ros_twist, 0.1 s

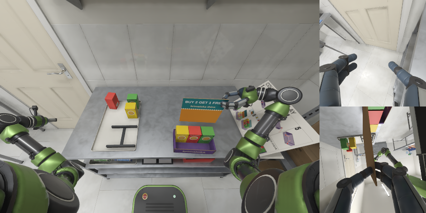R 489 -314 1159, -15 93 -34, -99 -13 7, 0, tips 0 -7 144, 12 7 146, -12 6 147. L 503 715 981, 52 51 -69, 33 -86 -39, 72, tips 0 45 145, 12 -44 147, -12 -44 147. Base. Head 0 50. Camera 110 1 1590, 64 0 -77, 0 -100 0

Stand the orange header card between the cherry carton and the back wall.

right_twist: {linear: {x: -0.005, y: 0.012, z: -0.032}, angular: {x: 0.04, y: -0.05, z: 0.04}}
right_gripper: {position: 0.000}
right_thumb: {thumb_x: 0.000, thumb_y: 0.000, thumb_z: 0.000}
right_index: {index_x: 0.000, index_y: 0.000, index_z: 0.000}
right_middle: {middle_x: 0.000, middle_y: 0.000, middle_z: 0.000}
left_twist: {linear: {x: 0.000, y: 0.000, z: 0.000}, angular: {x: 0.00, y: 0.00, z: 0.00}}
left_gripper: {position: 0.072}
left_thumb: {thumb_x: 0.000, thumb_y: 0.000, thumb_z: 0.000}
left_index: {index_x: 0.000, index_y: 0.000, index_z: 0.000}
left_middle: {middle_x: 0.000, middle_y: 0.000, middle_z: 0.000}
cmd_vel: {linear: {x: 0.000, y: 0.000}, angular: {z: 0.00}}
head: {pan: 0.00, tilt: 0.00}
